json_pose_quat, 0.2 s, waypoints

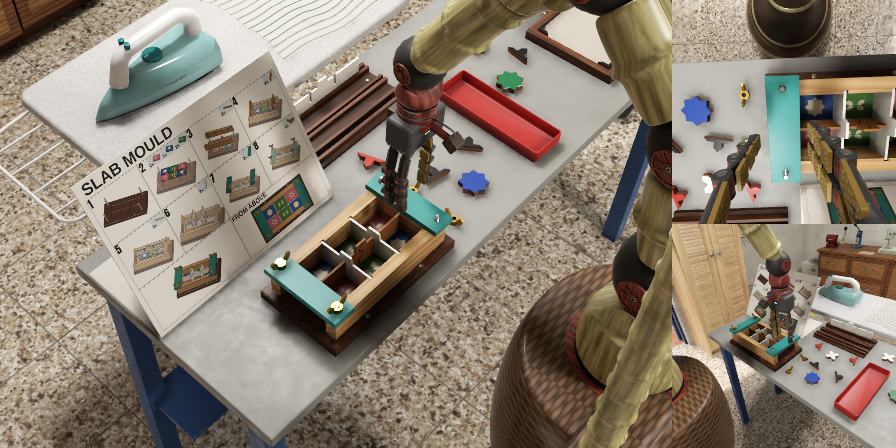R 491 -49 963, 0 0 -100, -1 100 0, 60. Base. Camera -156 816 2207, 43 -45 -78, -73 -69 0
{"arm": {"position": [0.491, -0.049, 0.963], "rotation": [0.001, -0.005, 1.000, 0.000], "gripper": 0.060}, "base": [0.000, 0.000, 0.000]}

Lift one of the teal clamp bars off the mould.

{"arm": {"position": [0.489, -0.049, 0.944], "rotation": [0.001, -0.004, 1.000, 0.001]}}
